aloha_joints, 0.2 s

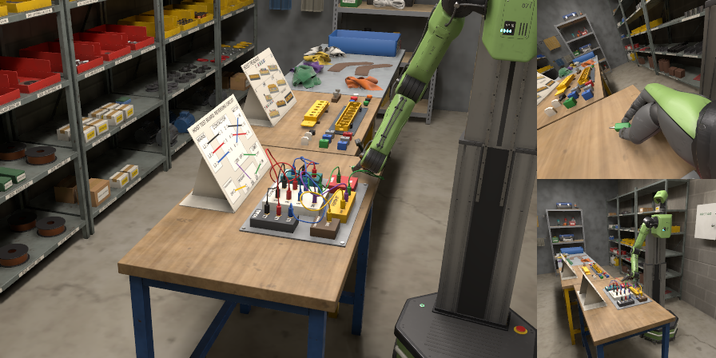R joints -17 23 61 -102 -139, 19 -461 824, -37 -71 -60, -89 46 0, 1, tips 13 34 124, 17 57 126, 7 43 66, -10 41 59. Torso joints 907. Base. Camera 2055 103 1676, -84 -38 -40, -42 91 1
[-0.294, 0.394, 1.067, -1.779, -2.432, 0.01, 0.013, 0.034, 0.124, 0.017, 0.057, 0.126, 0.007, 0.043, 0.066, -0.010, 0.041, 0.059, 0.907, 0.000, 0.000, 0.000]

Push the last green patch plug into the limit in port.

[-0.308, 0.399, 1.110, -1.815, -2.429, 0.00, 0.016, 0.046, 0.121, 0.018, 0.045, 0.122, 0.007, 0.043, 0.064, -0.010, 0.041, 0.057, 0.907, 0.000, 0.000, 0.000]
